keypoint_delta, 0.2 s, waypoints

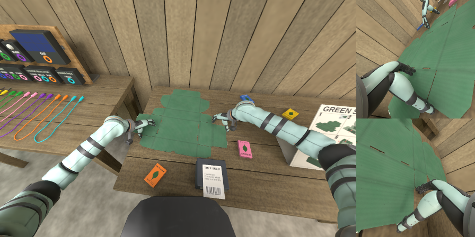R 244 565 401, 15 99 -5, -64 14 75, 81, tips 13 -10 103, 17 88 104, 4 90 105. L -172 565 367, 12 98 13, -69 17 -70, 81, tips 13 11 103, 18 -89 104, 3 -90 105. Base. Head 0 44. Camera 583, 0 78 63, 100 0 0

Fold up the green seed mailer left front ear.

R498500507506500508494500496t500500500i500500500m500500500 L500500475501500499499500501t501500500i500500500m500500500 B500500500 E499499
